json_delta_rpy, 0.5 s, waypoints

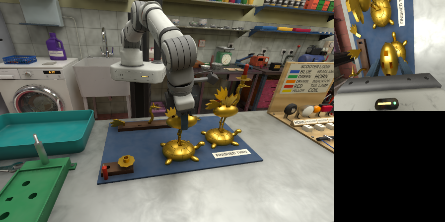R 668 355 152, -29 12 -95, 93 29 -25, 52. Camera 1118 340 408, -89 -7 -45, -11 99 5

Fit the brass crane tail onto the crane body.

{"arm": {"position": {"x": 0.3, "y": -0.5, "z": 4.3}, "rotation": {"roll": 0.2, "pitch": 0.2, "yaw": -0.1}, "grip": 0.69}}
